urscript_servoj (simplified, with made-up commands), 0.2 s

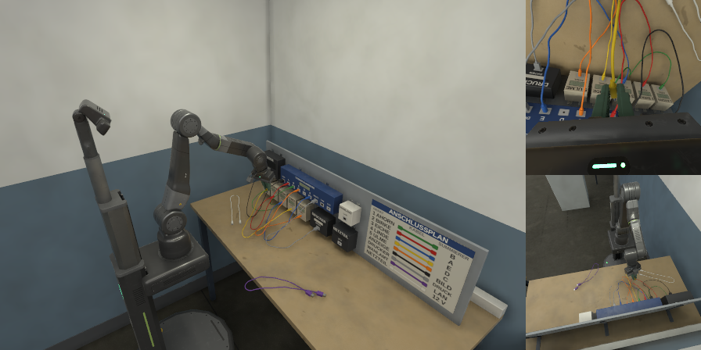R joints 0 25 90 11 45 -25, 574 -36 260, 35 13 -93, -32 95 1, 11. Torso joints 545. Base. Camera -244 -1195 1053, 50 74 -45, 82 -57 -3
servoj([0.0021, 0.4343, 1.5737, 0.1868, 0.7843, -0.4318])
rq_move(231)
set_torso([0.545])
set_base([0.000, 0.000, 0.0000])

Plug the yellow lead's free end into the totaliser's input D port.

servoj([0.0646, 0.5197, 1.4646, 0.1360, 0.7850, -0.3056])
rq_move(255)
set_base([0.000, 0.000, -0.0003])
